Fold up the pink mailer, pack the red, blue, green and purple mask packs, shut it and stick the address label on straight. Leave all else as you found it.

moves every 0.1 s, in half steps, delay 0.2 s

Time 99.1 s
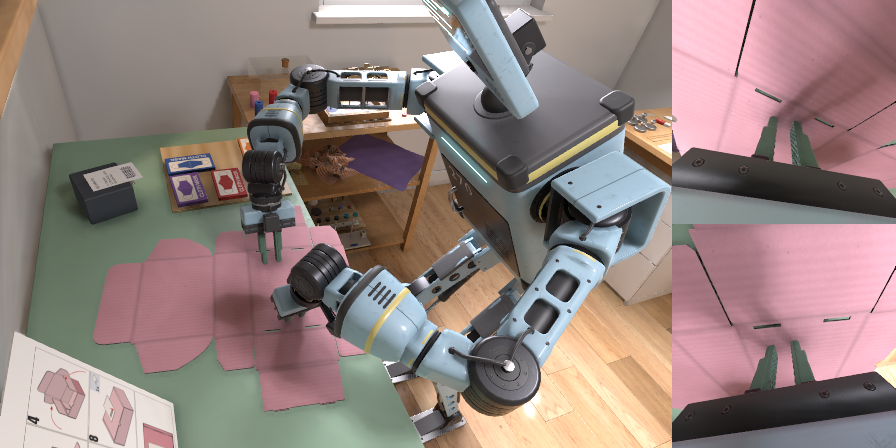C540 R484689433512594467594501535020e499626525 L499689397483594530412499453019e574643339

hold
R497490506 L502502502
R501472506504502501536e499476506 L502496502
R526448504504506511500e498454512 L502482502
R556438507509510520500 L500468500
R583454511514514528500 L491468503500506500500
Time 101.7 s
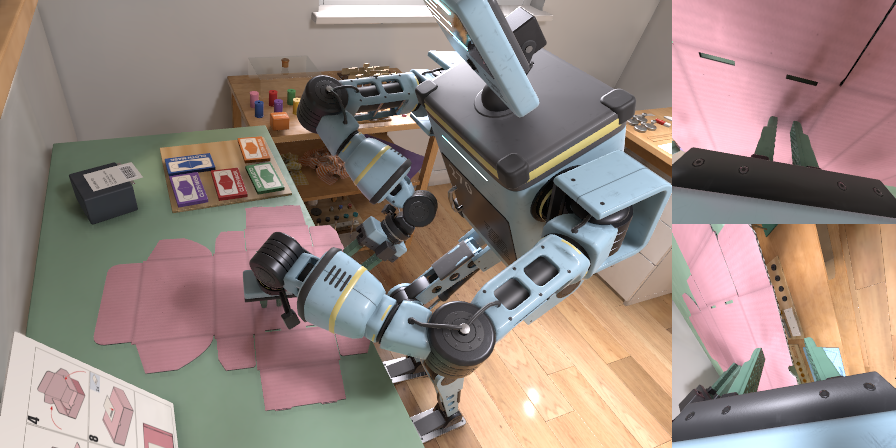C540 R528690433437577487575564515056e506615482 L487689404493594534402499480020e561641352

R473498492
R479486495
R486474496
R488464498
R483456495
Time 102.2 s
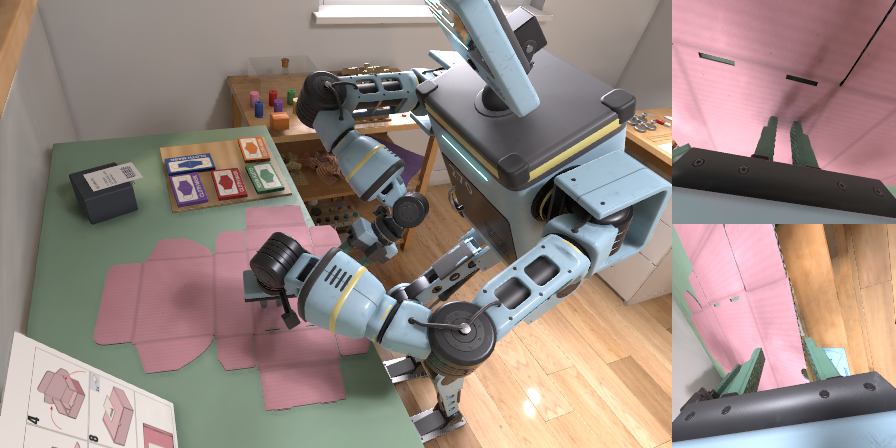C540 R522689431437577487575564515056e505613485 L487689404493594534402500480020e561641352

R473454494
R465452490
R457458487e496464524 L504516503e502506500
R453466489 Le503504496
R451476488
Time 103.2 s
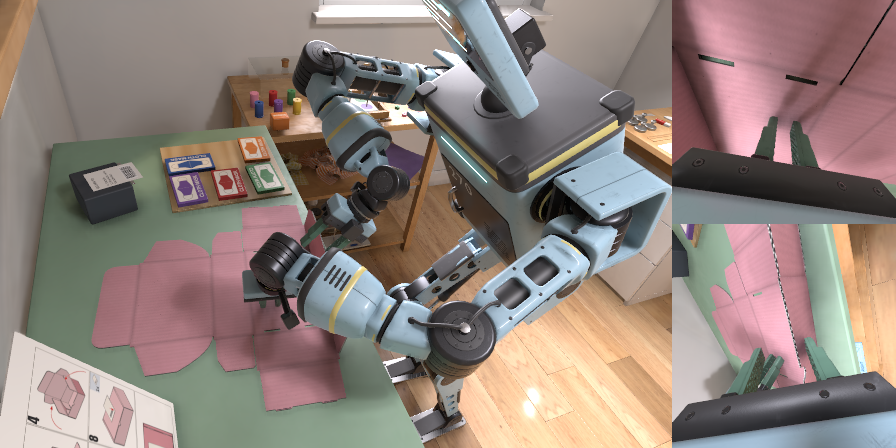C540 R507673428438577487576564516056e502602496 L487689404492594534402499480019e561640352

R459518492
R459518493e497508504
R462526494e498508498
R468534495e498516498
R476532496
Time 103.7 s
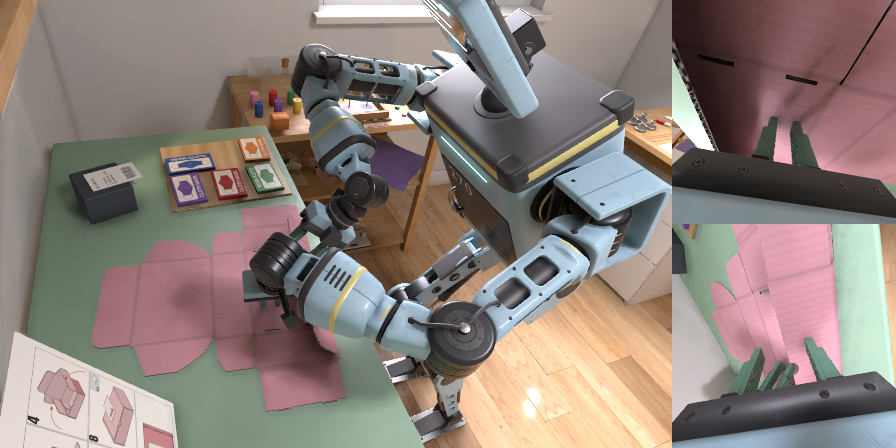C540 R496677426438577487576564516057e501604498 L487689404492594534402499479019e561640352

hold
hold
hold
hold
hold
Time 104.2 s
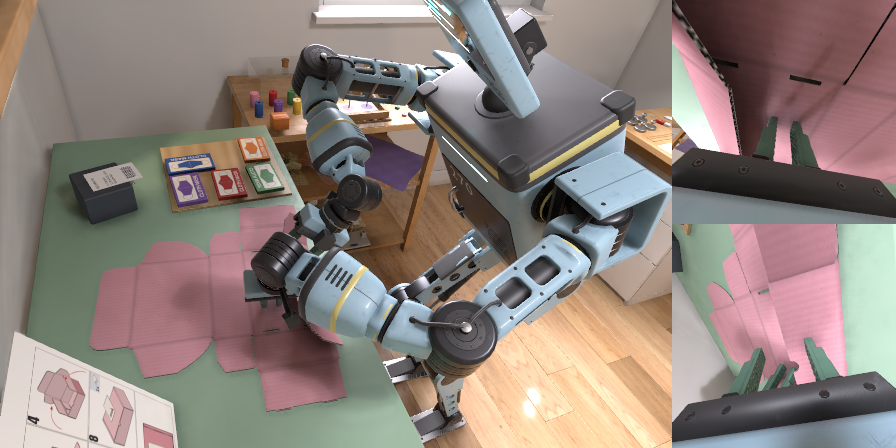C540 R494678425438578487576563516055e501605498 L487689404492594533402499480019e561641352

hold
hold
hold
hold
hold
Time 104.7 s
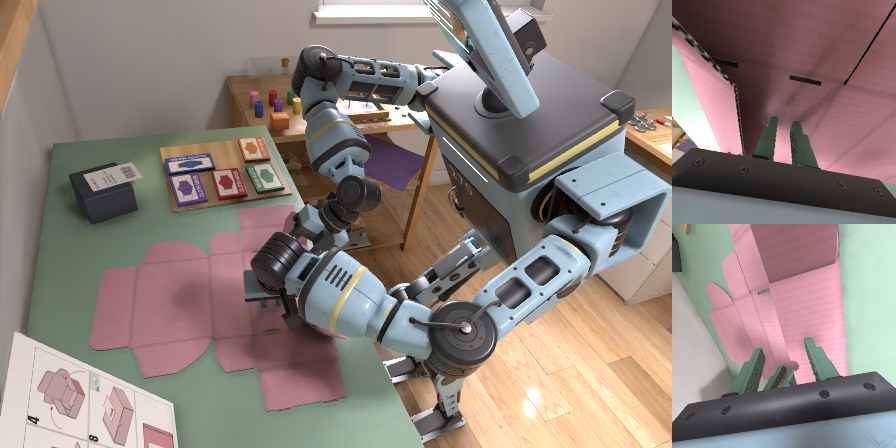C540 R494679425438578487576563516055e501605498 L487689404492594533402499480019e561641352

hold
hold
hold
hold
hold
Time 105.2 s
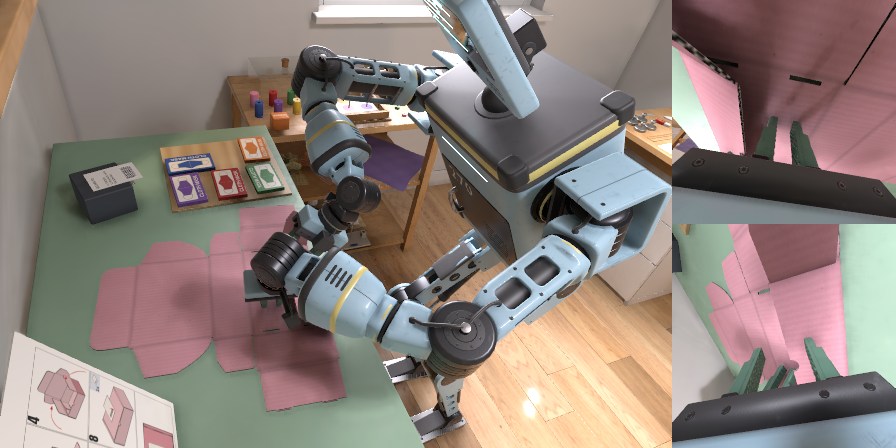C540 R493679425438578487576563516055e501606498 L487689404492594533402499480019e561641352

hold
hold
hold
hold
hold
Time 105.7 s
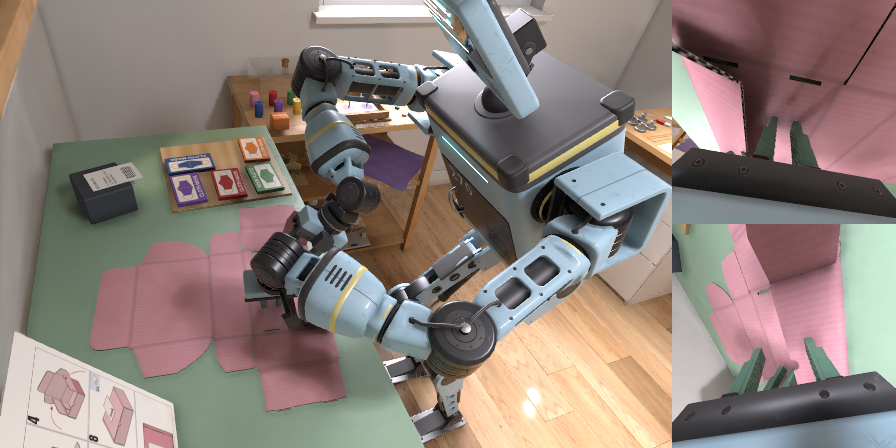C540 R493680425438578487576563516056e501606498 L487689404492594534402499480019e561641352

hold
hold
hold
hold
hold
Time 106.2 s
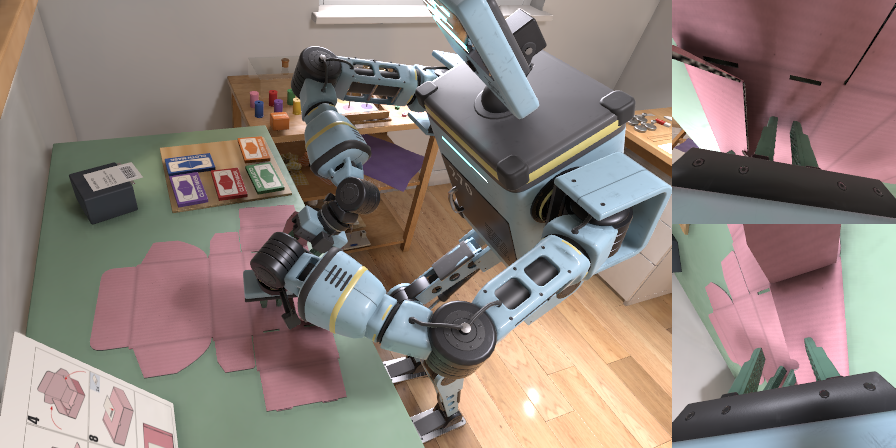C540 R493680425438577487576563516056e501606498 L487689404492594534402499480019e561640352

hold
hold
hold
hold
R502502502 L502494500
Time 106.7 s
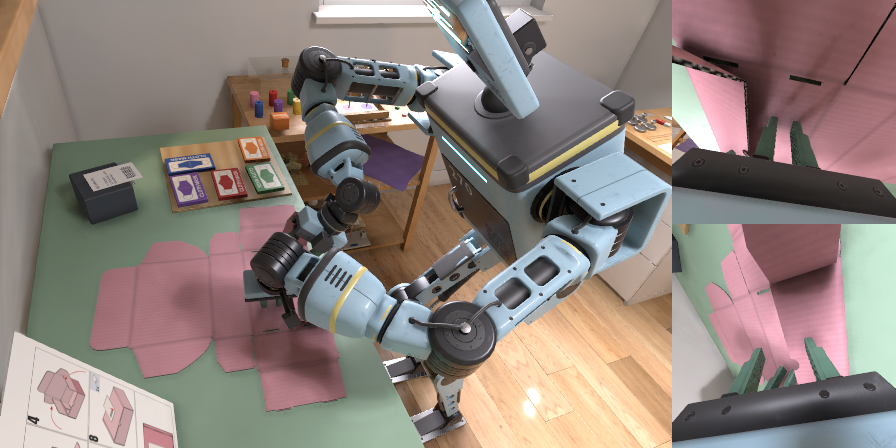C540 R493680425438577487576563516056e501606498 L487689404492594534402499480019e561640352

R517490505 L502472498498500498521
R543472511503500496500 L508436487490500498500
R566458516504500486489 L523410471478500497500
R571450523507500469500 L538406453467500493500
R563452534510500451491 L550420441459500490500
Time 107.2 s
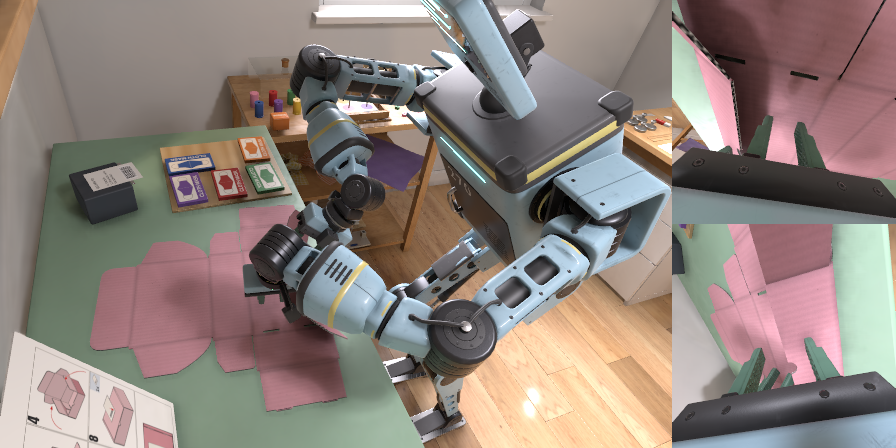C540 R495678426438577487576563515056e502604498 L487685404493594532402500480031e560637351

R540458555509506441500 L569442450465494490500
R519462574510514439500 L590460470475486492500
R507474586507524444500e495506598 L603480488486480496500
R504488590503534456500 L608494495496474499500
R515502587497550477500 L604508480499454504500e572506440
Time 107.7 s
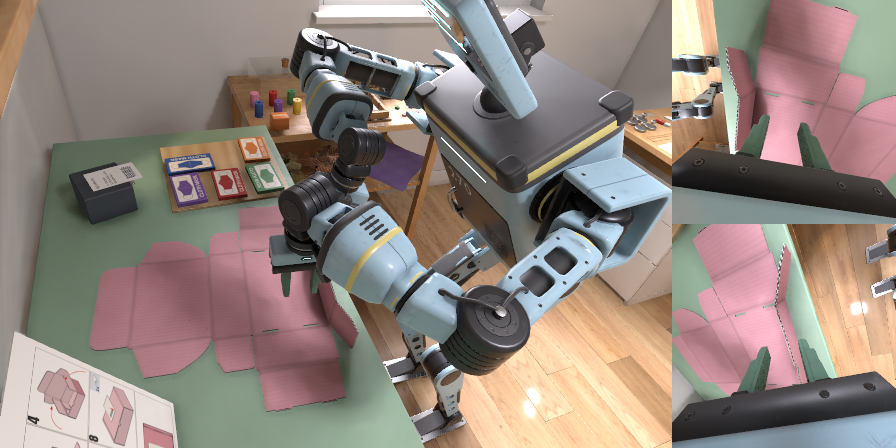C540 R510665438476597496596524515040e500600514 L504664391499600502403499475040e564623343

R526510581497564495500 L593514462501436508500
R527514561497554504500 L569516460503440509500
R516512537497536506500 L543512470501458506500
R505504517499518504500 L519506485499478504500
R501502506
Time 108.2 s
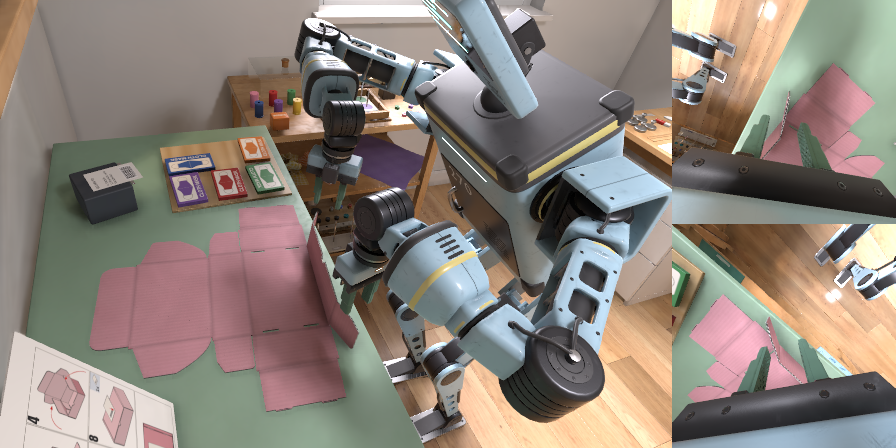C540 R514665459493600498596506471040e501601536 L529665385492600499423493437040e583624328

hold
hold
hold
hold
R490518500500492500482 L496520499500506500482
R480538501500484502500 L490540500500510502500
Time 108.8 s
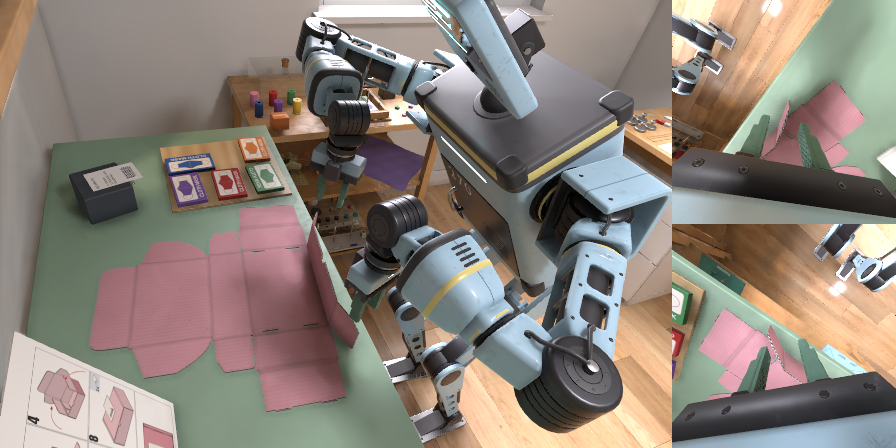C540 R515665462491600498593508463040e502601537 L531666383491600498429492430040e586625327

R473552502502482502500 L488552500498512502500
R473552502502480502500 L488550500498512502500
R480540501500484502500 L490540498498510502500
R488524502500490502500 L494526499
R494512501 L498512500500502502500
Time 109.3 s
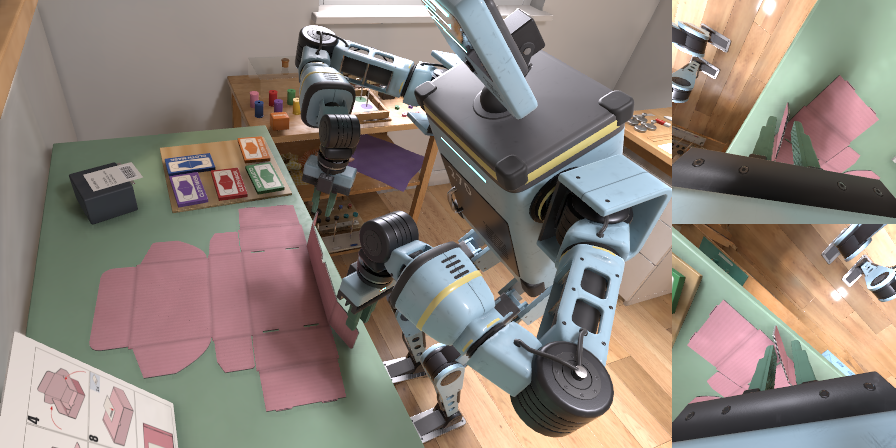C540 R510675462490599498597509476022e501607538 L529675383490599498424491436022e586629327

L500504500
hold
R500500500500500500478 L500500500500500500478
hold
hold
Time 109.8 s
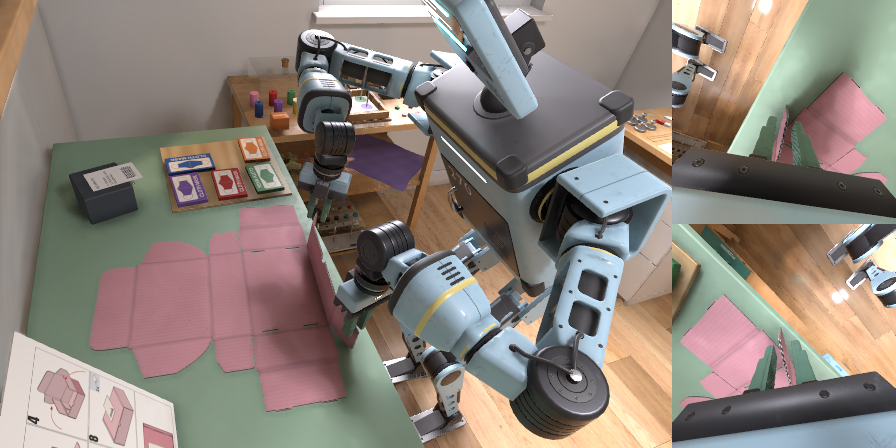C540 R508679462489599497598510480022e501609539 L528679383489599497422489438022e586631328

hold
hold
hold
R492500499500484500500 L494498497500514498500
R482498499502464498500e502492502 L487498494499534496500
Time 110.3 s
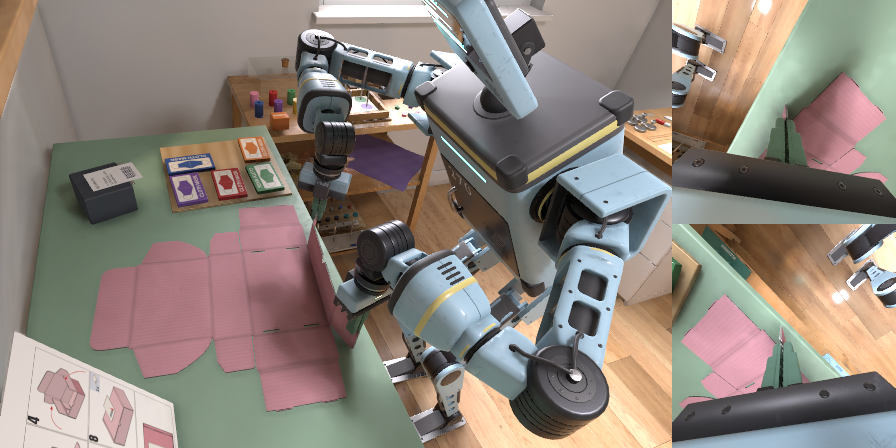C540 R508678462489599498598510480002e501609538 L528679383489599497422489438002e586631328

R468496499504440499500 L477498492497556495500e489488504
R458496495506420499500 L469496493494574497500e485482506
R455496487506410501500 L462496496494584499500
R458498481506406501500 L461496502494588499500
R462496474506406501500 L462496510494588499500
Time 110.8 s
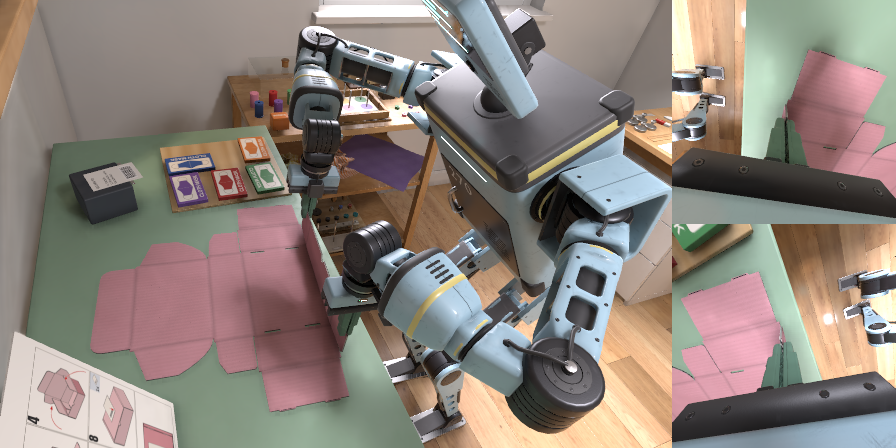C540 R502678462491600499597509522002e501607539 L523678381491600497405490471002e584628328

R466496468506408501500 L463496516494586499500
R471498463506410501500e493498465 L464498523494586499500
R478498460506410503500e494496461 L467498527492586499500
R484498457506408503500e494498461 L471498532492584501500e468486523
R493498456506408501500e495502457 L476498537494584501500
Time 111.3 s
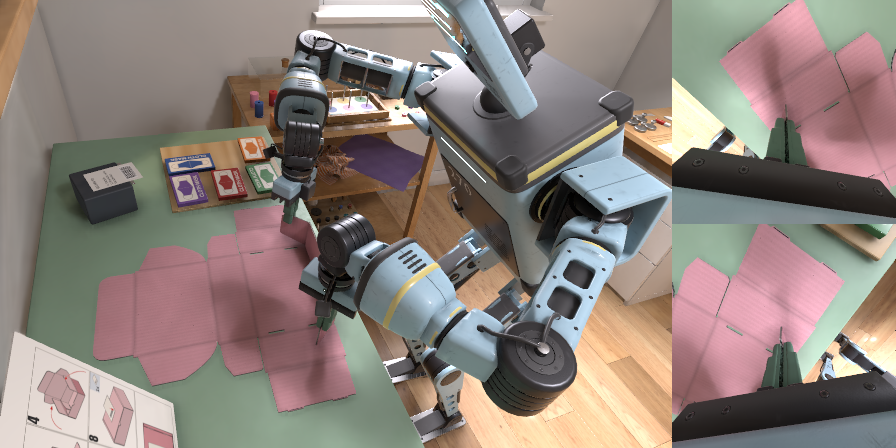C540 R491677455491600498539505592002e500608533 L513677383492600498418495557002e576627333

R499498455506408501500e496500459 L480498539494586499500
R507500457506410501500e497504457 L487502543494586499500
R512500459506410501500e498502461 L493500543494584501500e486500514
R520502463508410501500e499502465 L499500544494584501500e476494525
R525502468508408501500e500498472 L505502545492584501500
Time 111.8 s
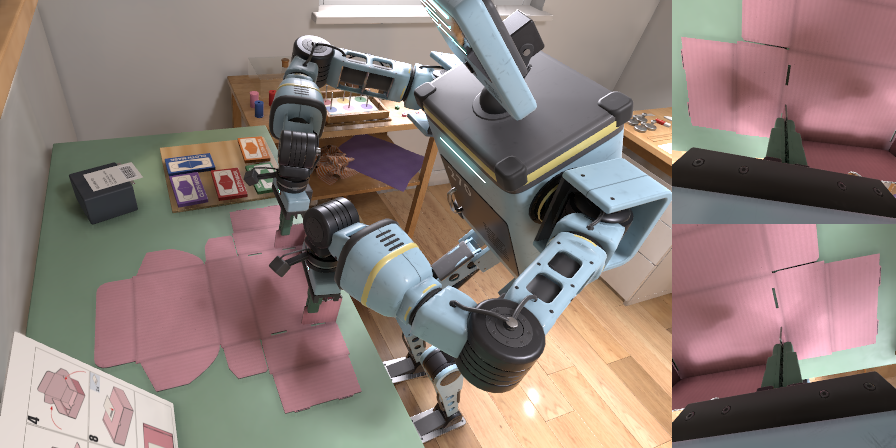C540 R491677444491600497456499590002e499608523 L508677393492600498483501599002e568624340

R532504475508408501500 L511502544492584499500
R537504484508410501500 L518502541494584499500
R536504488508414501500 L523504536494580499500
R530504492506432501500 L520502525494564499500
R521502497506454501500 L514502516496542499500
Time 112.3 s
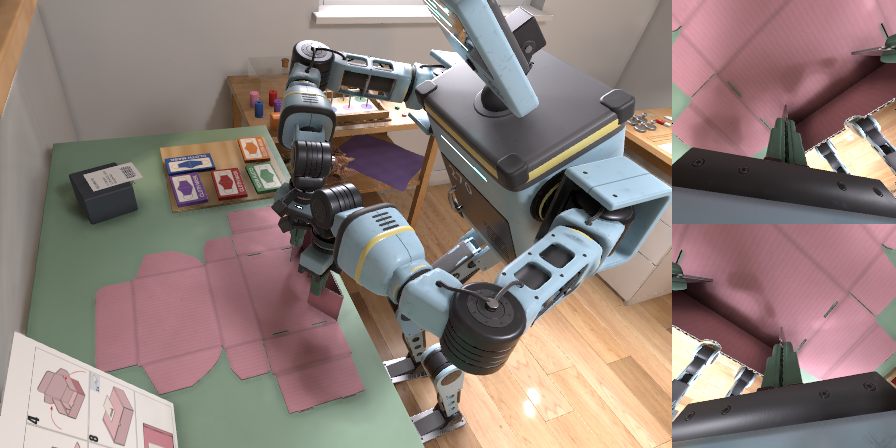C540 R498677437491600496406493533002e498608515 L510677403492600497552507585002e563623345

R510502500504476501500 L507502509500520500500
L501500504500506500500
hold
L500500502
hold
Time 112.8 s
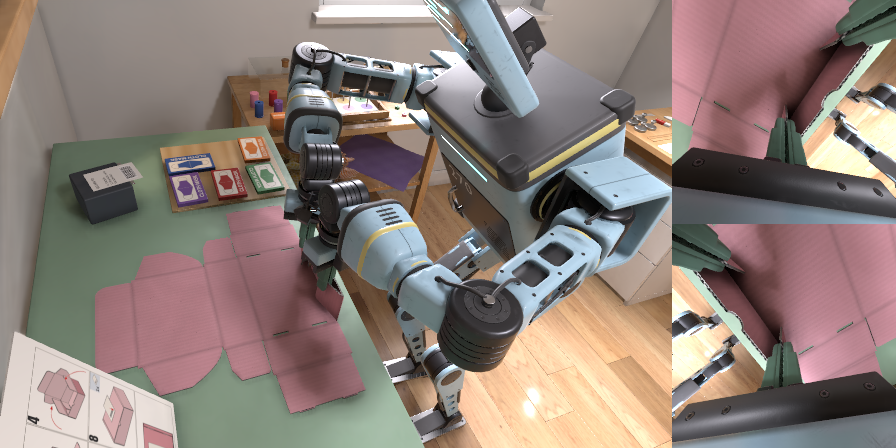C540 R502677436491600496400491496002e498609514 L513678407492600496578509562002e562622346

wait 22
R488500502500526498500 L491500493504474501500
R473498504498556498500 L482498483506444501500
R462498508494578497500e500492510 L478498470508420503500
R459498516494592497500 L478498462508408503500
R462498524494598497500 L485498455508402503500
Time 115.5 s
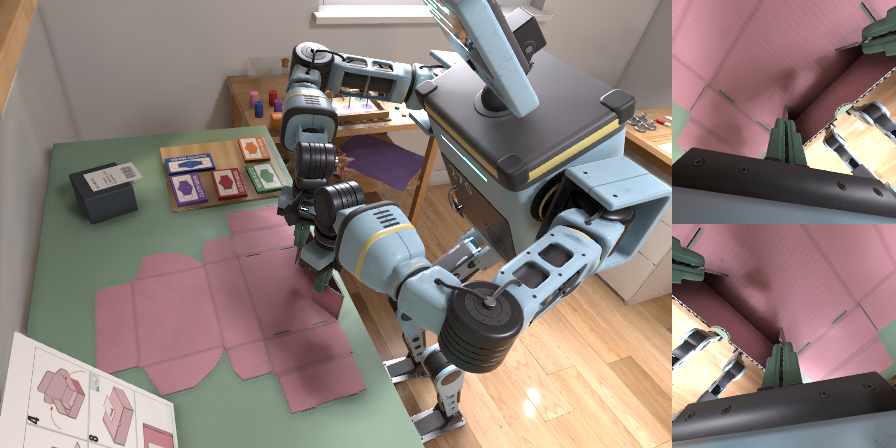C540 R500677436492600496401492515002e498609515 L512677406492600497565507576002e562623346

R467498529492598497500 L493498454508404503500
R473498530494584499500 L500498462508416503500
R482498525496566499520 L503498470506434503520
R492500513498538500500 L503500482504462503500
L501500494
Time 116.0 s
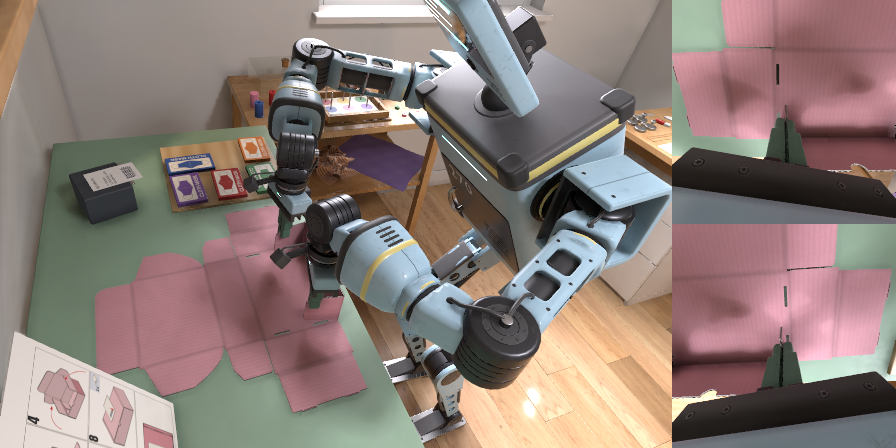C540 R490677443491600497447498585002e498609521 L508677395492600497485502599002e567625341

hold
R500496502500500500508 L500496500498500500508
R502472502 L502472500
R497450504498500500530 L500450498500500498530
R471448506497500495500e504476511 L483448477505500497500e498484498
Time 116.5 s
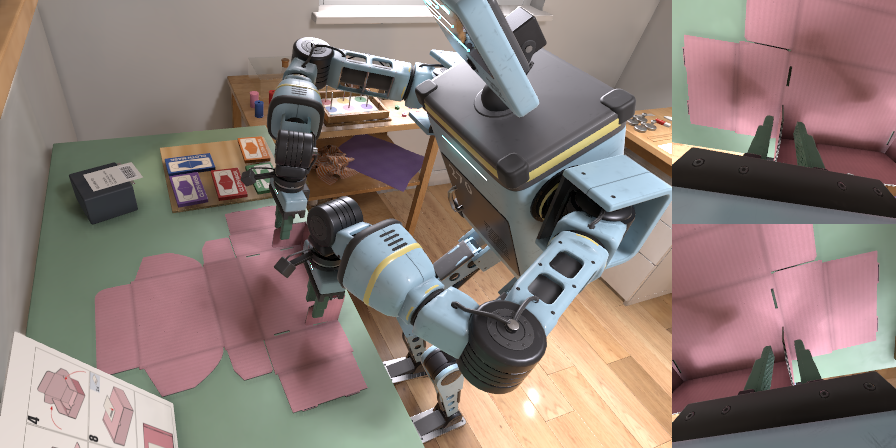C540 R489676445491600497462499593030e498609523 L509676393491600497468500595030e569625340

R440464509498502490500e503488507 L459464453509498495500e505480493
R415490511496502487500 L443490434513496494500
R405510509494502487500 L434508429513496496500
R408534508496502489500 L433536435511498496500
R413548500495502493500 L434548443509498497500
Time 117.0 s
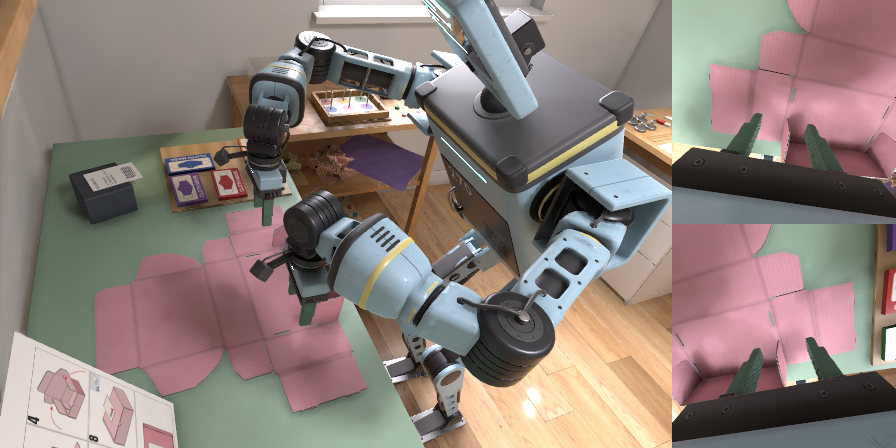C540 R475667447498600494463505593060e499606524 L500667382495600504466494594060e568620339

R426564494496502497500 L438564456
R439570488498502500500 L446570469502500502500
R457558489498500500500 L460558482
R475536492 L476538488500500502500
R488516496 L489516494
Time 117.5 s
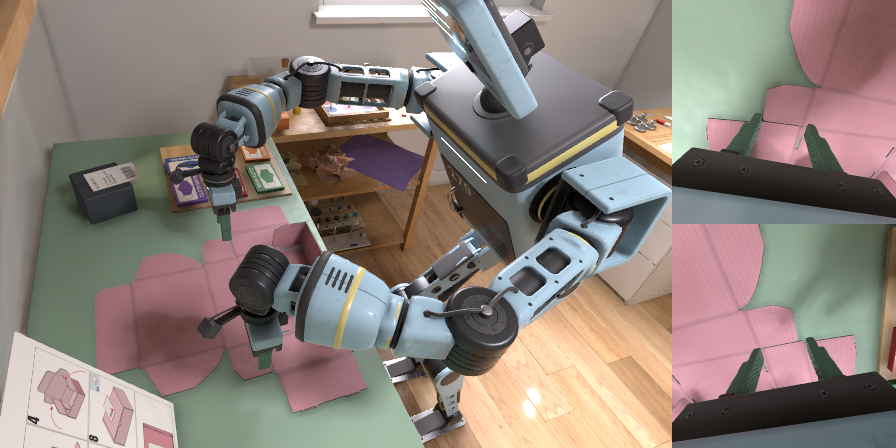C540 R456680446504599491465510593060e498617515 L485680370497599510465490593060e562626346

L498506500
L500502500500500500500
hold
hold
hold
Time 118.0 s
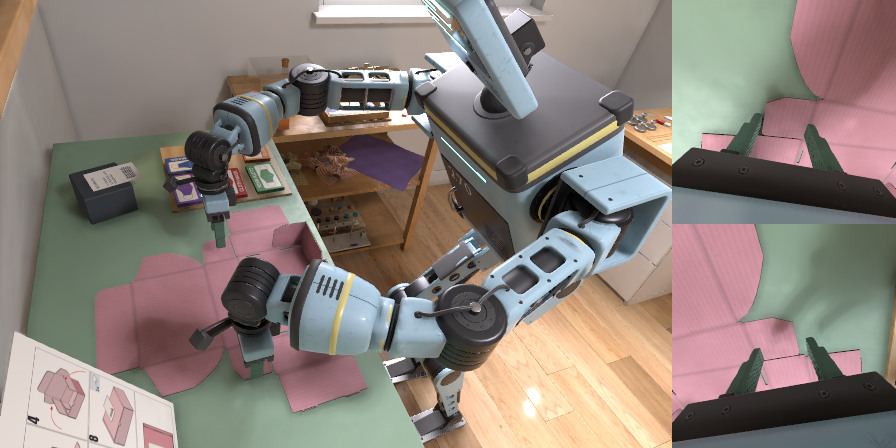C540 R453685445504599490465511593060e498620511 L482685368497599510465489593060e560629349

hold
R500508498 L502508498
R499518496500498500500 L505516497500498500500
R499524494 L507522495500496500500
R499520494500498500500 L507520497
R501514496 L506516499500498500500
R500510498500498500500 L504512499
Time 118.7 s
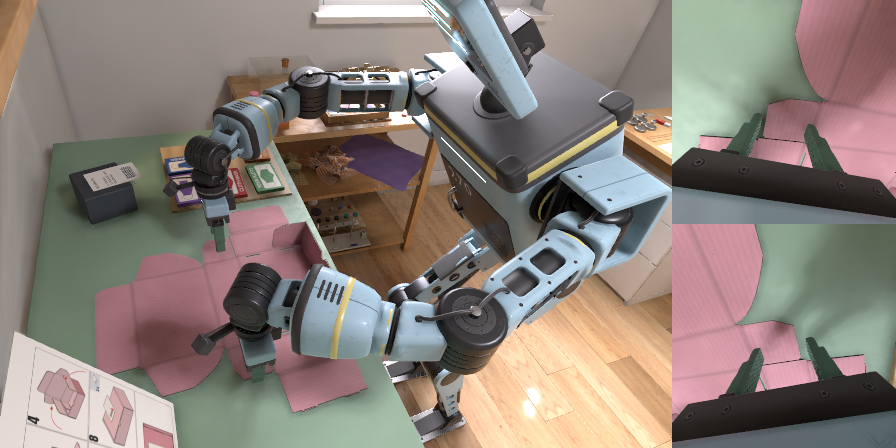C540 R452688445504599490464511593060e498622510 L483688368496599510464489593060e561630348

hold
hold
R503504492 L499504506
R506500485 L498502514
R507500481 L495502517
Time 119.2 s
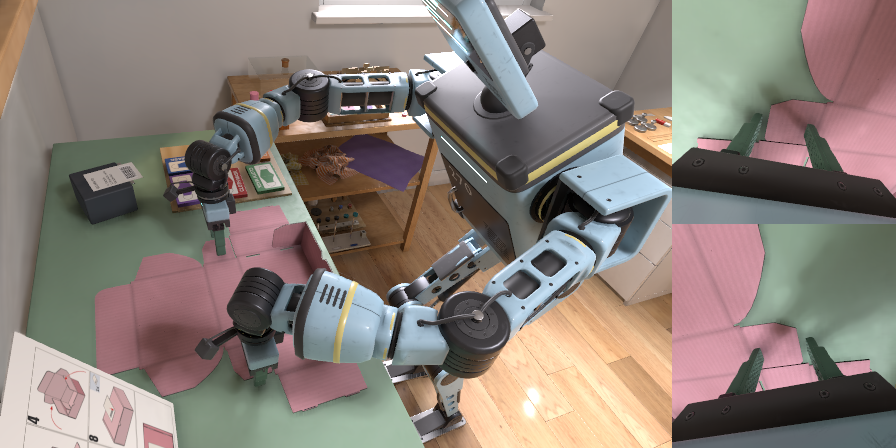C540 R453689444504599490463510592060e499623509 L483690367496599510463489592060e561631348

R506500487 L496500514
R503496494 L496496510
R503490494 L496490510
R504482490 L496482510
R506476489 L496476512
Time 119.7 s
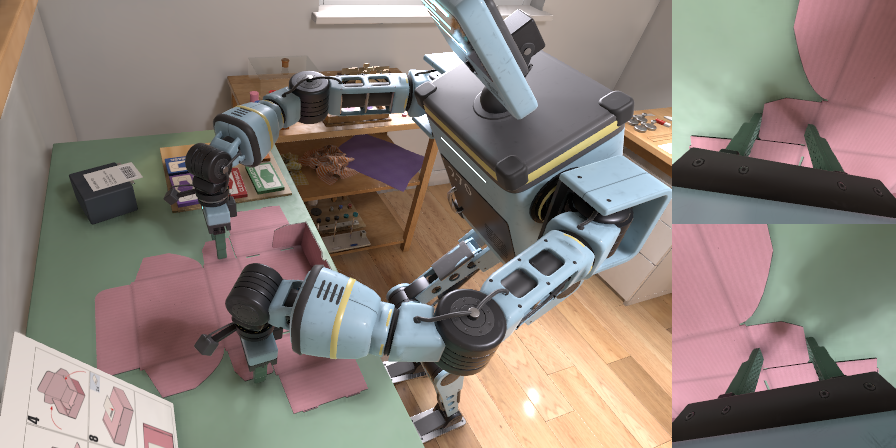C540 R453689442504600491463510593061e499623507 L483689369497600509463490592061e560631349

R506468485 L496470515
R509464481 L493466519
R512464474 L490464527
R513466468 L487466532
R516472460 L484472540
